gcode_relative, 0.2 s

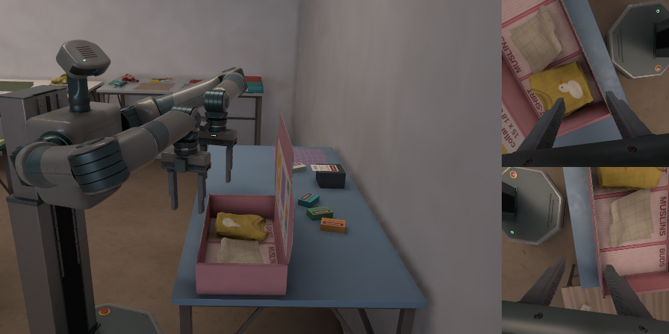R 468 -120 201, 1 1 -100, 100 1 1, 70. L 466 127 201, 1 -2 -100, -100 -2 -1, 72. Base. Camera 942 -1189 752, -25 91 -34, 96 27 3

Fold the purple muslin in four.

T1 G91 G1 X-1.0 Y-0.7 Z-0.1 A-0.1 B-0.3 C0.0 S72.9
T2 G91 G1 X-0.2 Y1.7 Z-0.2 A0.0 B0.3 C-0.1 S72.3
